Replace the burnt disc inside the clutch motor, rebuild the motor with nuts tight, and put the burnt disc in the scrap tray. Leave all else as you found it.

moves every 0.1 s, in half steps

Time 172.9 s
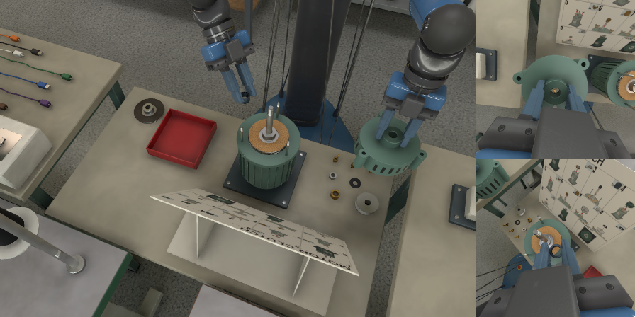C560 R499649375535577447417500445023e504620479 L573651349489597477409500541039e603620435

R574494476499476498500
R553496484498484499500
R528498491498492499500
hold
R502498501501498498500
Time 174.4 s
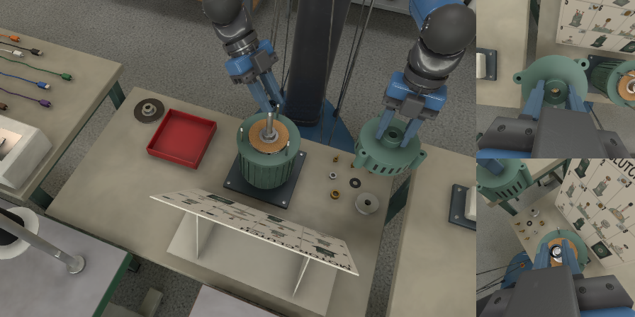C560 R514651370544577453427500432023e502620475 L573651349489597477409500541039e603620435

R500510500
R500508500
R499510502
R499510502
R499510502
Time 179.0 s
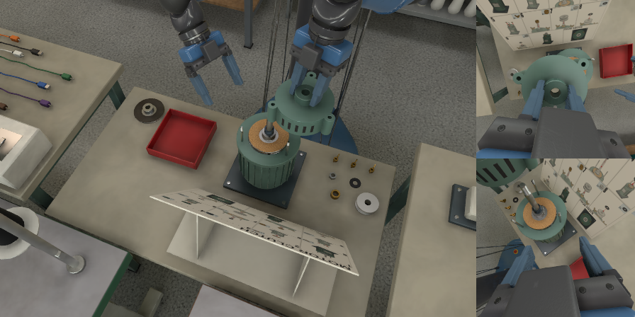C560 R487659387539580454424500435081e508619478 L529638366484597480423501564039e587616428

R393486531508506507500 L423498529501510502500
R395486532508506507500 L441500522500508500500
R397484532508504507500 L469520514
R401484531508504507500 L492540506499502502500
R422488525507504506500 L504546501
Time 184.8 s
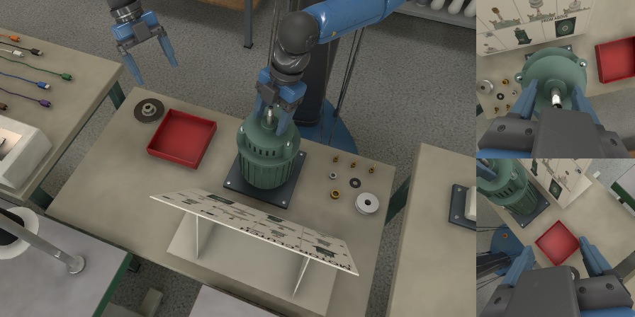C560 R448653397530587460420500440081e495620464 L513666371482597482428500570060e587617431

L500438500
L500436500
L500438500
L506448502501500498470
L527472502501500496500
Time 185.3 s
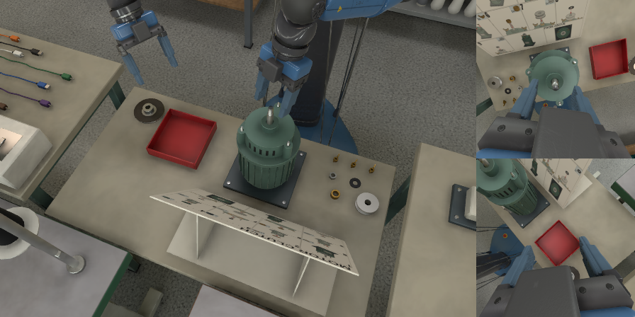C560 R448653397530587460420500440081e495620464 L513651371482597482428500570060e585616429

L552492501504502495500
L579504502508504494500
L597506504509506492500
L605506504507506490500
L607508506509506490500
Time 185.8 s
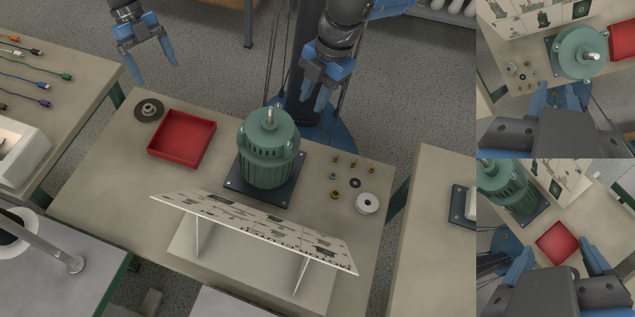C560 R448653397530587460420500440081e495620464 L538651373488599489432500573030e595619434

L605512506510506488500
L603520505508506488500
L601532505508506488500
L597546504510506486500
L585560502508506488500
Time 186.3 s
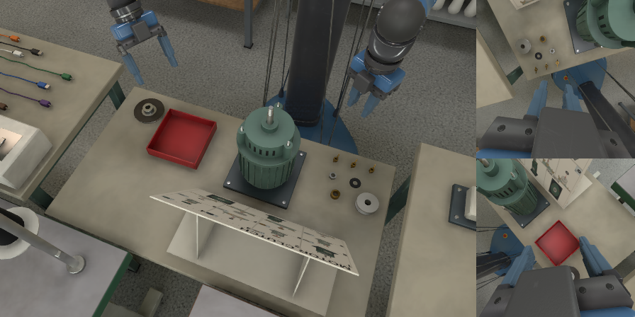C560 R448653397530586460420500440081e495620464 L563658374497600498436499577030e604620442

L570574502504504493500
L551588503
L535596502
L521600500
L511602499
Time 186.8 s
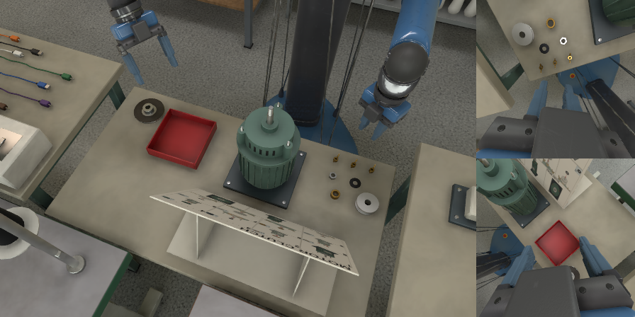C560 R448653397530587460420500440081e495620464 L576686375499600500437499578030e607620448

L504604499
L502602501
L500598500
L499592498
L498572499
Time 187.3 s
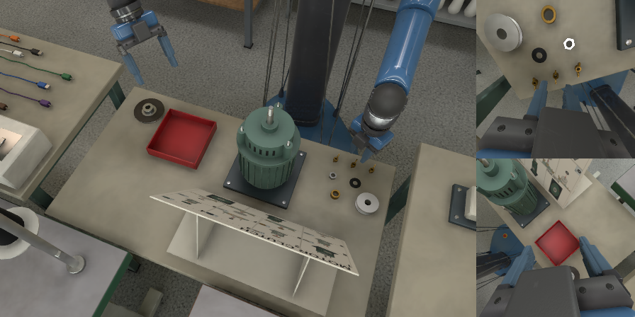C560 R448653397530587460420500440081e495620464 L577711375500600500437500578030e605620443

L500548500
L500524500
hold
hold
hold
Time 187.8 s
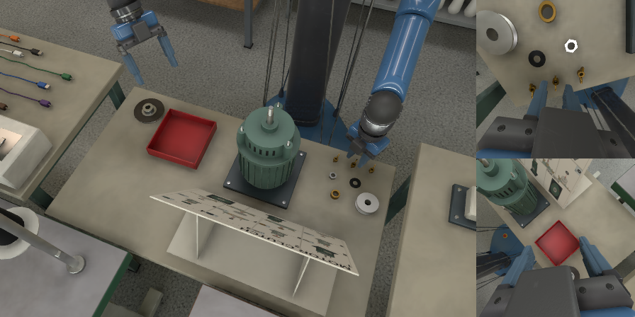C560 R448653397530587460420500440081e495620464 L577718375500600500437500578030e604620440

L499522502501502498500
L499542502
L498536499500502500500
L500524500
L501512498
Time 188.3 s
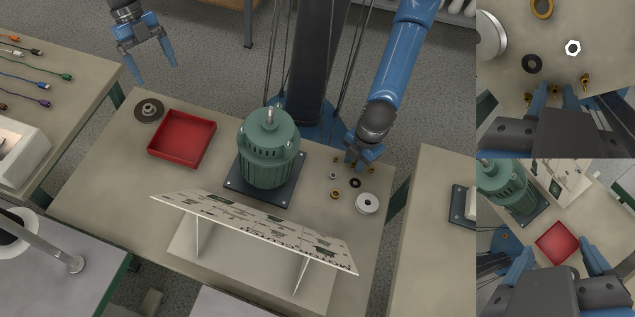C560 R448653397530587460420500440081e495620464 L577725375500600500438500579030e602620435

hold
hold
L499500502500500500470
hold
hold
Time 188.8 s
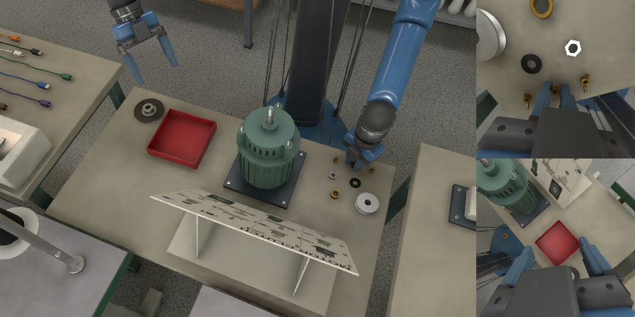C560 R448653397530587460420500440081e495620464 L577726375500600500438500579014e601619434

hold
hold
hold
hold
hold
L500490500
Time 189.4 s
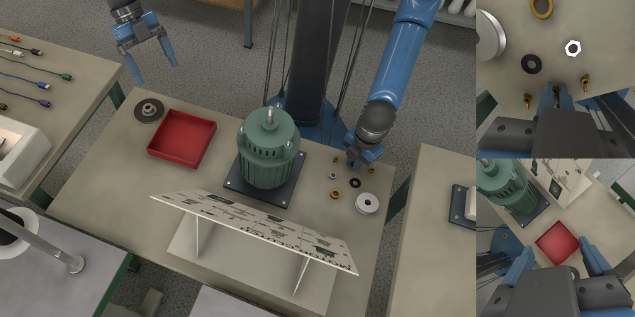C560 R448653397530587460420500440081e495620464 L577726375500600500438500579012e601619434

L500476500
L500450500500496500500
L500424500500492500500
L502406501500490500500
L502398501500490500500
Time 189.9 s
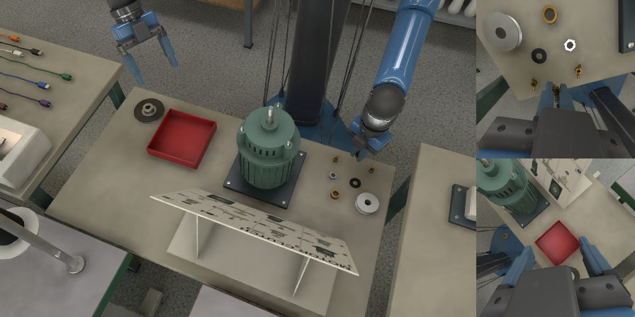C560 R448653397530587460420500440081e495620464 L577712375500600500435500576012e605620443

L500396500502490501500
L500396500502490501500
L498396499500488500500
L494396500501488498500
L482398499502488499500
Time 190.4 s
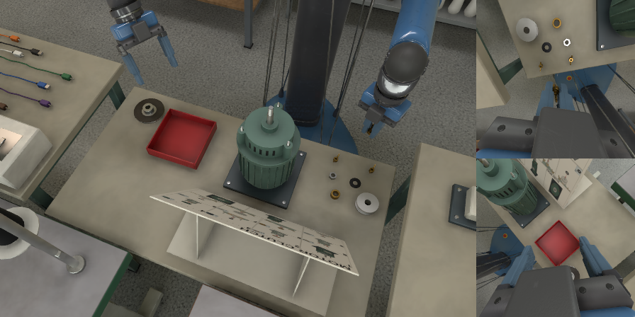C560 R448653397530587460420500440081e495620464 L576683375500600499428500569012e608620449

L470400497502488501500
L453408497500486500500
L437418496500486500500
L420434495499486502500
L408450494496486505500
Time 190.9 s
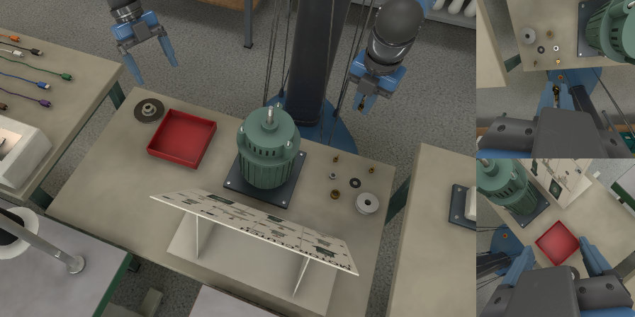C560 R448653397530587460420500440081e495620464 L562657374500600499419501558012e602620440

L400466493496488505500
L395478494499488502500
L395486494504488499500
L395492494507490498500
L395496494504490499500
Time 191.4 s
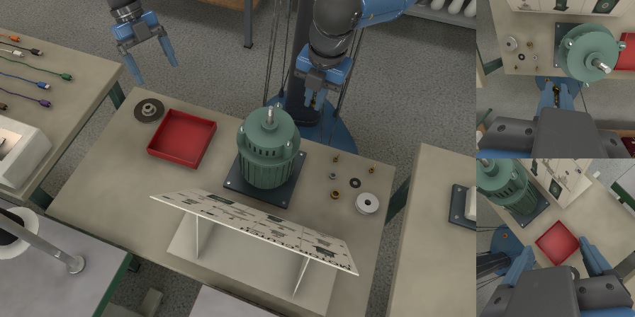C560 R448653397530587460420500440081e495620464 L533651372500600500413500549012e587616426

L395496494500490500500
L395494494499490502500
L395496494499490502500
L404500495499490502500
L416508494499490502500
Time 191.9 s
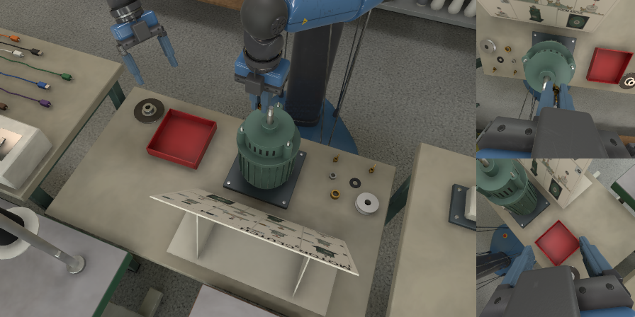C560 R448653397530587460420500440081e495620464 L505650370501600500408501540012e567606417

L443532496
L471554498
L490558499
L500548500
L502526499
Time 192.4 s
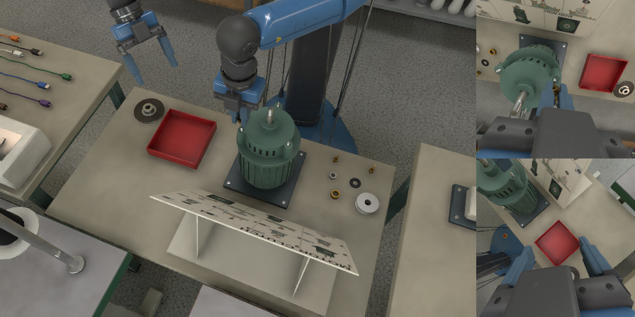C560 R448653397530587460420500440081e495620464 L496661369500600500407500537012e562602415

L502508499
hold
hold
L500502500
L501506502
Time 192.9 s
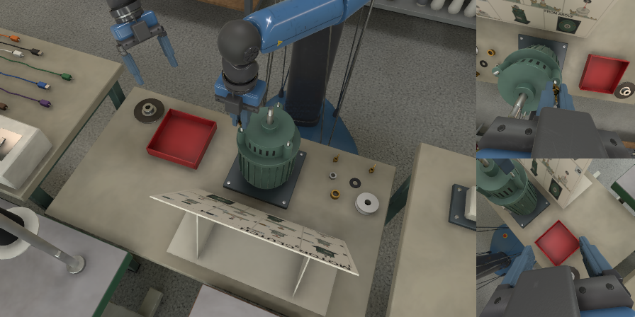C560 R448653397530587460420500440081e495620464 L497663369500600500407500537012e562602415

L501508502
L502510501
L502510501
L500510500
L500510500
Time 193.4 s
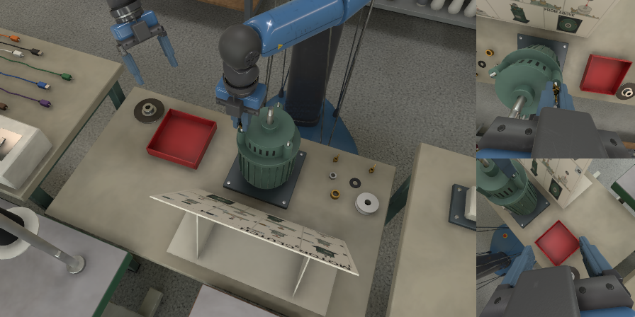C560 R448653397530587460420500440081e495620464 L497666369500600500407500537012e562603415

L500508500
L502508501
L500508500
L500510500
L500510500
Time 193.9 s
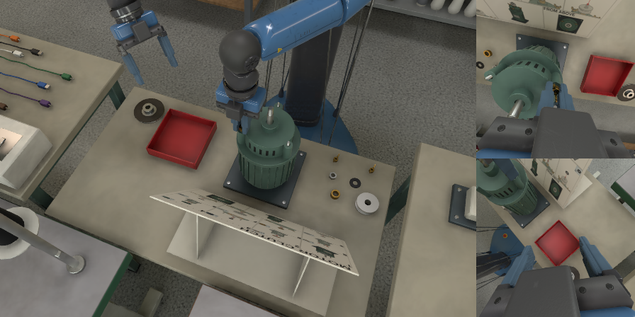C560 R448653397530587460420500440081e495620464 L497669369500600500407500537012e562602415

L499508502
hold
L502504501
hold
hold
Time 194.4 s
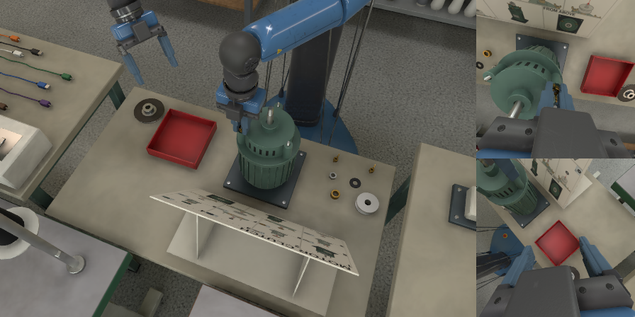C560 R448653397530587460420500440081e495620464 L497670369500600500407500537012e562602415

L502504501500546500500
L502504501500592500500
L502502501500608500500
L501502502500610500500
L501502502500610500500
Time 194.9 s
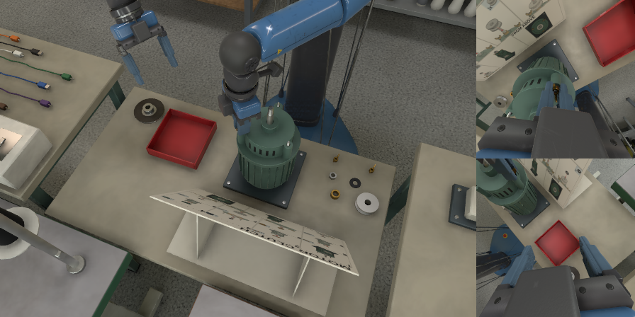C560 R448653397530587460420500440081e495620464 L497670369500600500468500595012e562602415

L501502502500602500518
L501502502500564500500
hold
hold
hold
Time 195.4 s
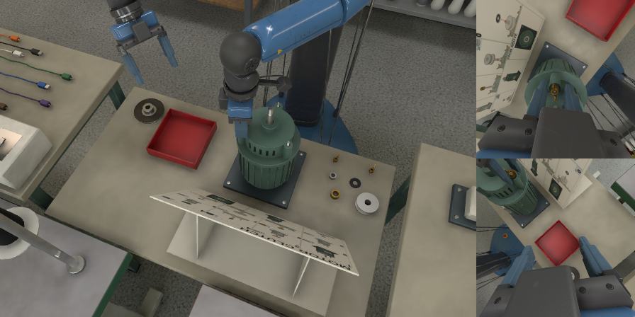C560 R448653397530587460420500440081e495620464 L497670369500600500506500600030e562603415

hold
L496498501
L477490508500494500500
L462484516500486500500
L469488520500484500500
L487496523500484500500
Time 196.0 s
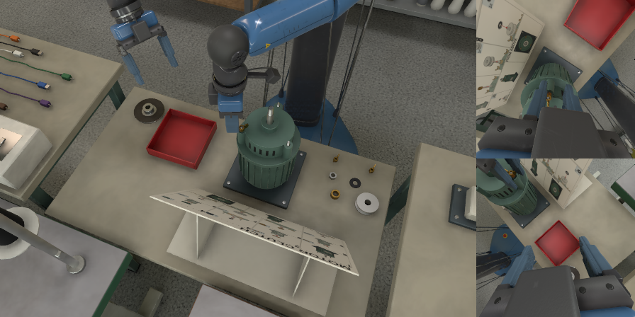C560 R448653397530587460420500440081e495620464 L491668372500600500498500600030e558600415

L498498522500484500500
L502500521500484500500
L509500519500484500500
L517500513500482500500
L519500506500482500500
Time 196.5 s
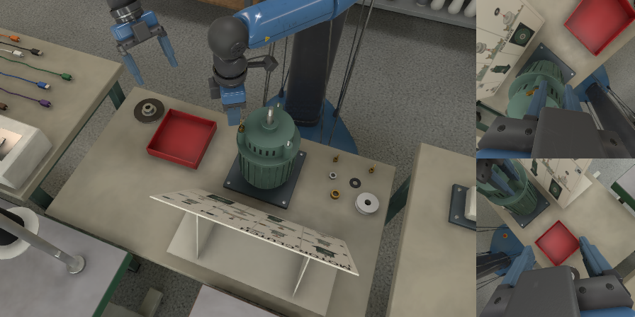C560 R448653397530587460420500440081e495620464 L492668377500600499482500598030e560603418

L522500502502484501500
L534500504502484499500
L544502507501482498500
L530500496500482500500
L515500486500484500500
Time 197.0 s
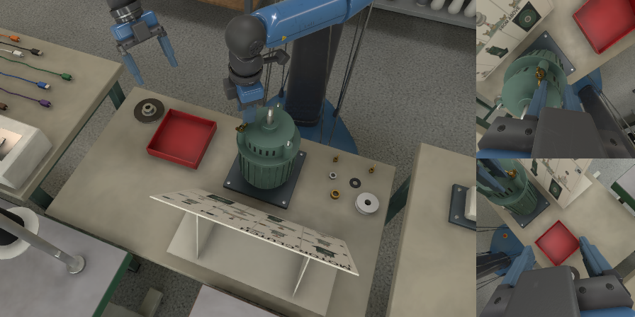C560 R448653397530586460420500440081e495620464 L500668377500600500467500594030e567607421

L502500478500484500500
L499500475500484500500
L492500477500484500500
L485498481498482499500
L479498486498482499500
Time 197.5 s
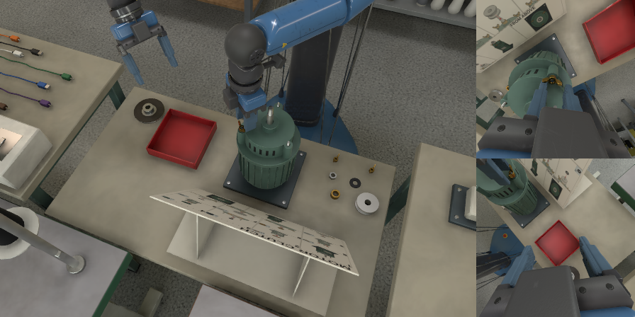C560 R448653397530586460420500440081e495620464 L499668373500600501454499589030e565605417

L472498488500484500500
L463500483500484500500
L458500479500484500500
L465500490499484502500
L477498508499484502500
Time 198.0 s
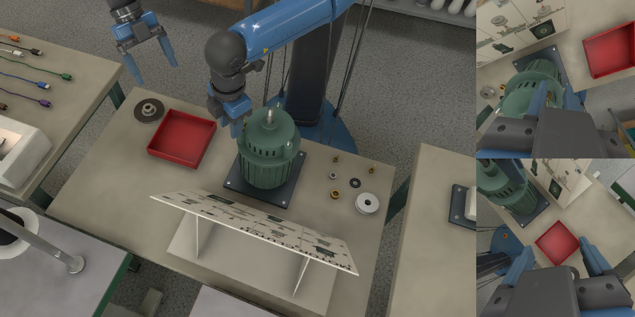C560 R447653397530587460420500440081e495620464 L490668368500600500439500579030e556597412

L487498517500484500500
L492498521500484500500
L498498520500484500500
L505500520500484500500
L510500515500484500500
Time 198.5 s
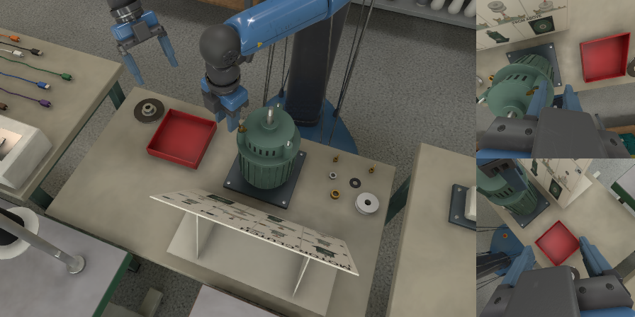C560 R448653397530587460420500440081e495620464 L488668372500600500427500569030e555598414

L518500516500484500500
L526500524500484500500
L531502530500484500500
L527500514500484500500
L520500495500482500500
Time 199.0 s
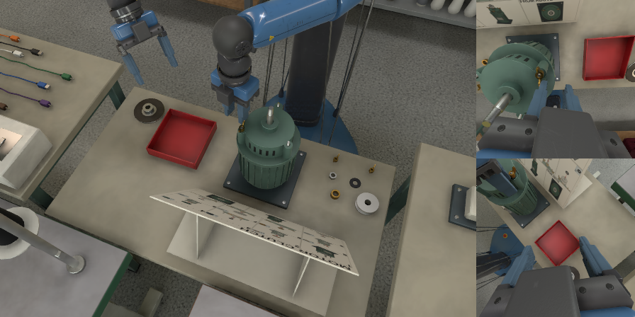C560 R448653398530586460420500440081e495620464 L494668378500600500418500557030e562604419

L515500484502482501500
L514502481502484499500
L509502478501484498500
L501500475498484499500
L493498475500484500500
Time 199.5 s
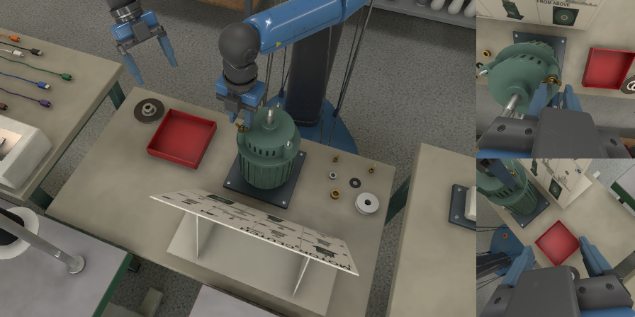C560 R448653397530587460420500440081e495620464 L497668373500600500410500543030e563604417

L485498475500484500500
L479498465499484502500
L477498458499484502500
L479500473500484500500
L479498494498484499500
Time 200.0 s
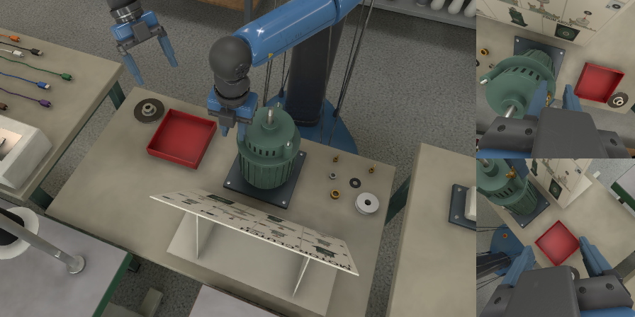C560 R448653397530587460420500440081e495620464 L493668365500600501404500529030e556596410

L480498505498484499500
L481498509499484502500
L485498514499482502500
L491500518500482500500
L498500520500484500500
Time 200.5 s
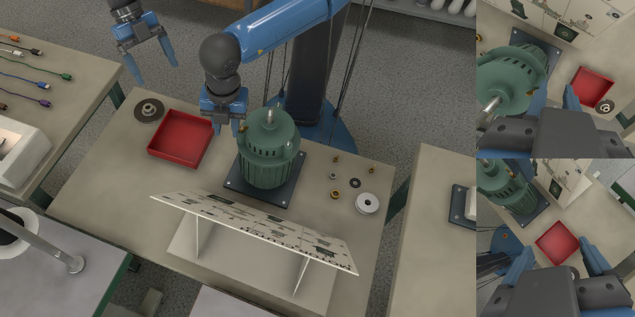C560 R448653397530587460420500440081e495620464 L488668367500600500401500511030e553594411

L506500523500484500500
L506500535502484501500
L508500542502484501500
L514500529500484500500
L518500509500484500500
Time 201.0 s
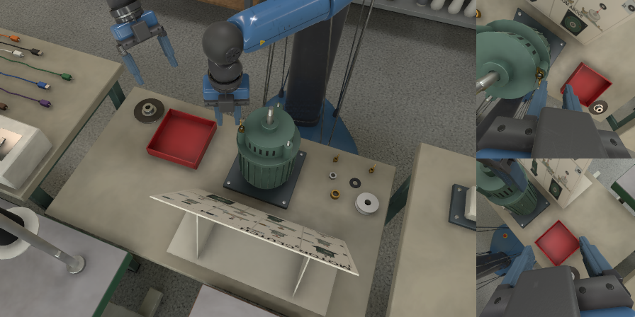C560 R448653397530587460420500440081e495620464 L489668374500600500400500498030e558600416

L521500498500482500500
L523502492500482500500
L520502487501484498500
L516502482501484498500
L509500476500484500500
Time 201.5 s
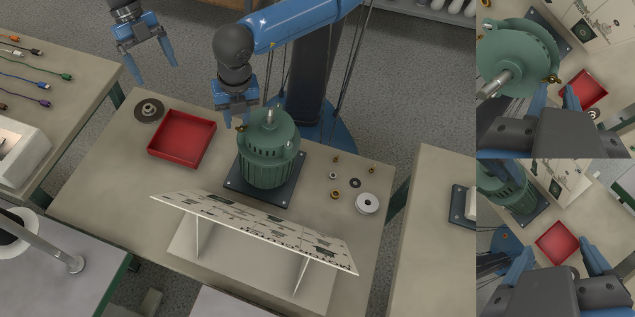C560 R447653397530587460420500440081e495620464 L494668373500600500402500482030e561602416

L504500472500484500500
L502498480
L501498490
hold
hold
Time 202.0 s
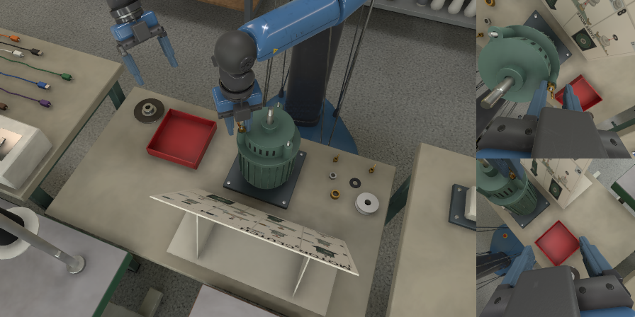C560 R448653397530587460420500440081e495620464 L495668368500600500404500473030e560601414

hold
hold
L498500501
hold
hold
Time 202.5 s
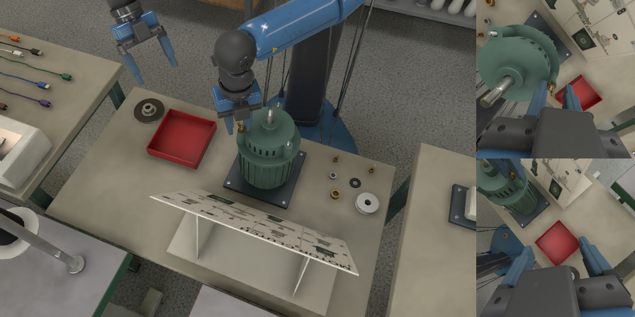C560 R448653397530587460420500440081e495620464 L495668369500600500404500473030e560601414

L506500502
L513504504
L512508503
L504510501
hold
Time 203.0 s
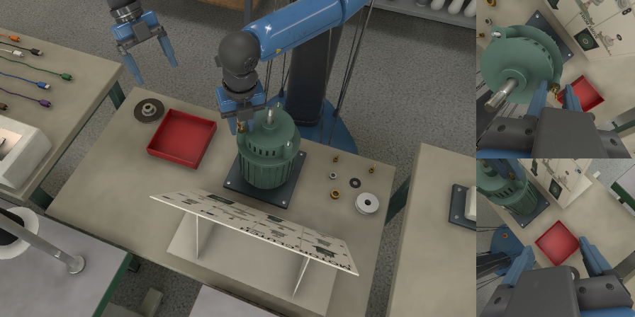C560 R448653397530587460420500440081e495620464 L497670369500600500404500473030e562602415

L500502500
hold
L500500500500498500470
hold
L500500500500500500500
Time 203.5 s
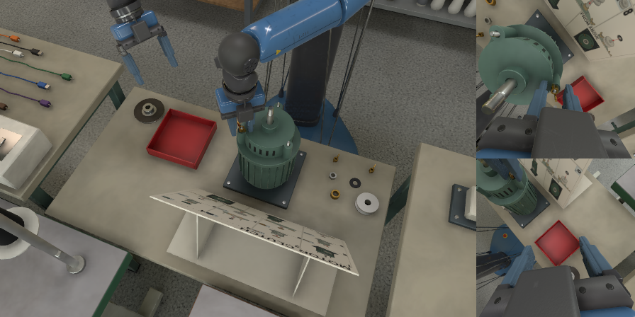C560 R448653397530587460420500440081e495620464 L496670369500600500404500473030e562602415

hold
hold
hold
hold
hold
L498498499500522500500
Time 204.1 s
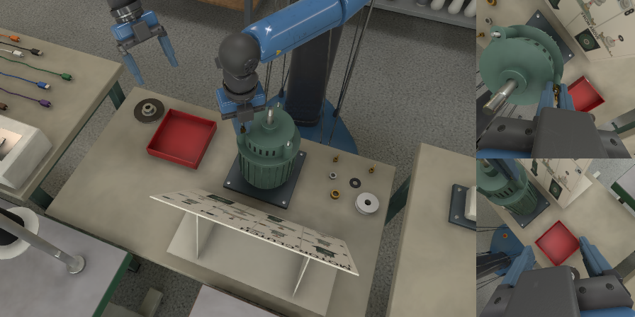C560 R448653397530587460420500440081e495620464 L497670369500600500404500473012e562602415

L498498499500558500500
L498498499500582500500
L498498499500590500500
L498498499500588500500
L498498499500578500500
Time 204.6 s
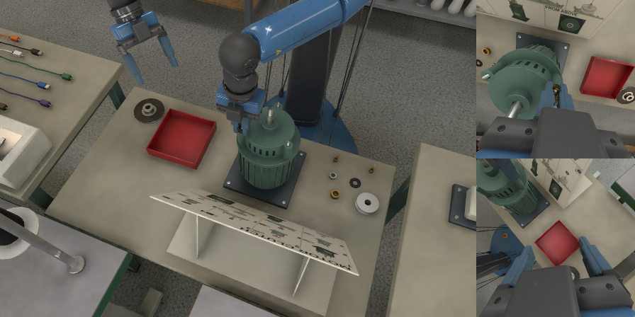C560 R448653397530587460420500440081e495620464 L497670369500600500409500542012e562602415

L498498499500572500500
L498498499500570500500
L498498501500570500500
L498498501500570500500
L498498501500572500500
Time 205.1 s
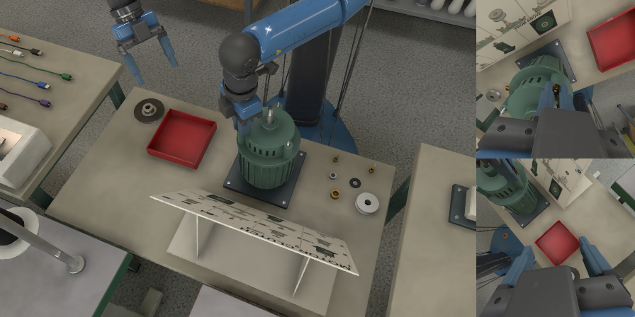C560 R448653397530587460420500440081e495620464 L497670369501600500448501585012e562602415

L498498501502572501500
L498498501502556501500
L498498501500530500500
hold
hold
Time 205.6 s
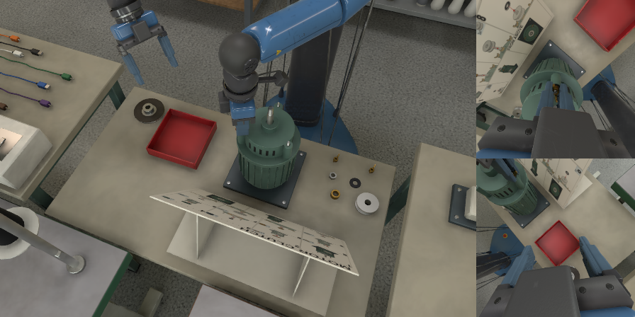C560 R448653397530587460420500440081e495620464 L497671369501600500488500599012e562602415

L498498501502506501518
hold
hold
hold
hold
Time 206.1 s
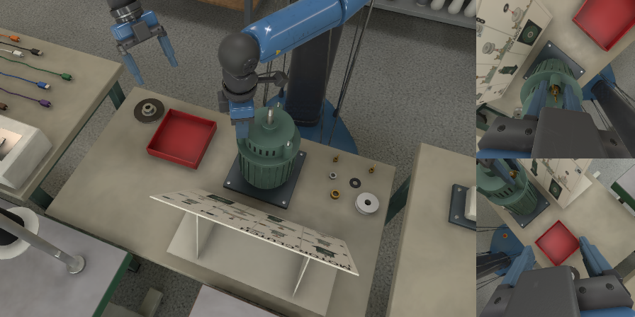C560 R448653397530587460420500440081e495620464 L497670369500600500489500599030e561602415

L500500500500502500500
hold
hold
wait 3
L502500499
hold
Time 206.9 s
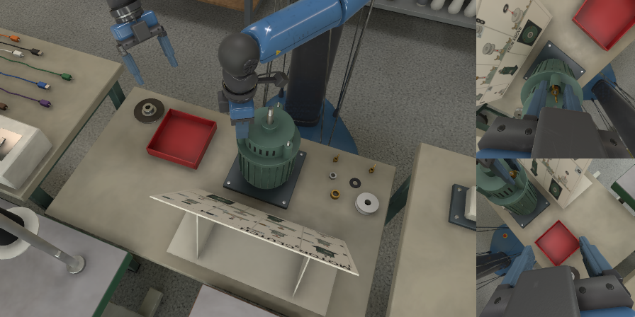C560 R448653397530587460420500440081e495620464 L497670369500600500490500600030e562602415

hold
hold
L499476502
L499450502
L502430501500496500500
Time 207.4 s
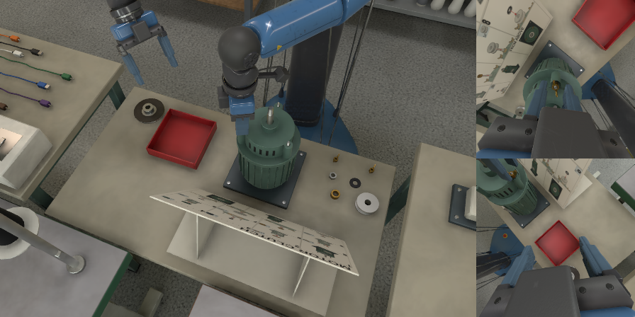C560 R448653397530587460420500440081e495620464 L497667369500600500490500600030e562602415

L506420500500490500500
L523432500500488500500
L546456501500488500500
L575482499501488498500
L598498500501488498500
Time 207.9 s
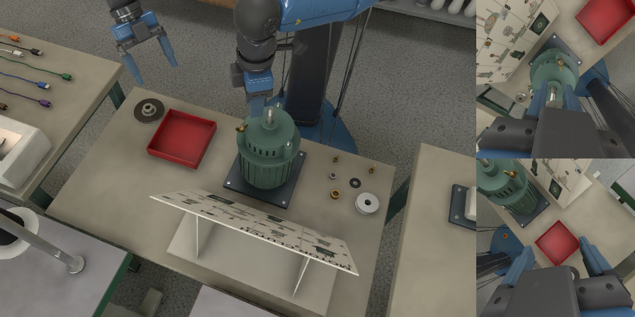C560 R447653397530586460420500440081e495620464 L504650369499600500481500598030e569607417

L608506501500486500500
L611508499500486500500
L611510499501486498500
L611512499501486498500
L608520501501486498500
